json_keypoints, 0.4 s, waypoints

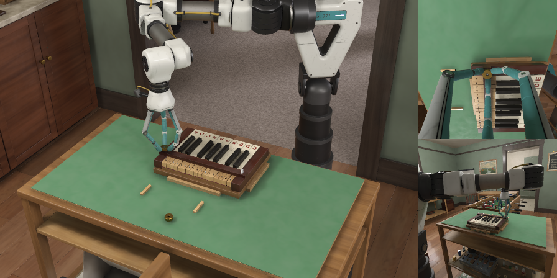R 359 -556 86, 0 0 -100, -47 88 0, 19, tips 0 -16 199, 13 8 198, -13 10 199. Base. Camera 1845 -456 1072, -84 2 -54, 4 100 -3
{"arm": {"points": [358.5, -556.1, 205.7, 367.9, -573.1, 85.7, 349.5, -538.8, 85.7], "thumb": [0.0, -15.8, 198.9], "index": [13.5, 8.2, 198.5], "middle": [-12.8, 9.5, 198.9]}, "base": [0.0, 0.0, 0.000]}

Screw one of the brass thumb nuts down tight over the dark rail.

{"arm": {"points": [357.9, -555.7, 206.2, 351.8, -565.8, 86.2, 364.4, -545.5, 86.3], "thumb": [0.0, -7.4, 196.5], "index": [5.1, 2.7, 196.0], "middle": [-4.1, 1.1, 195.4]}, "base": [0.0, 0.1, 0.000]}
